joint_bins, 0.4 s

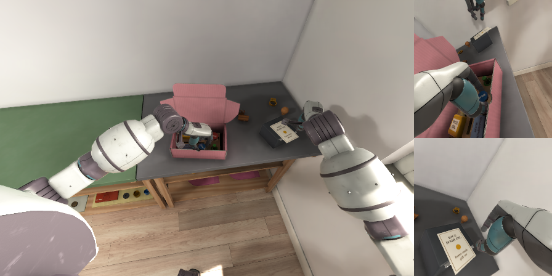R joints 30 36 -29 114 -1 -73 51, 709 -247 153, 34 -8 -94, 91 -21 35, 14, tips 22 34 153, 23 82 155, 9 54 93. L joints 26 43 -33 113 50 -63 -8, 560 158 40, 0 0 -100, -68 74 0, 14, tips 21 -34 153, 23 -83 154, 9 -55 79. Torso joints 559. Base. Camera 113 18 711, 59 15 -79, 25 -97 0

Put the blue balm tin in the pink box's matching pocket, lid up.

128 128 128 128 128 128 128 29 128 128 128 128 128 128 128 128 128 128 128 128 128 128 128 128 39 128 137 129 127 119 129 128 128 128 128 128 128 128
